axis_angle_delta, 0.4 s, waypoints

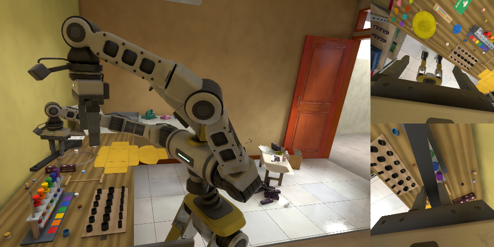R 493 -485 260, 0 -1 -100, 82 -57 0, 28. L 440 77 531, 0 0 -100, 0 -100 0, 110. Base. Camera 517 573 693, -55 -79 -27, -83 56 7

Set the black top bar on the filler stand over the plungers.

right position: 4.9 7.0 -1.3; rotation: 0.01 -0.04 1.00 13.6; gripper: 1.7
left position: 0.0 0.0 0.0
base: 0.0 0.0 0.0
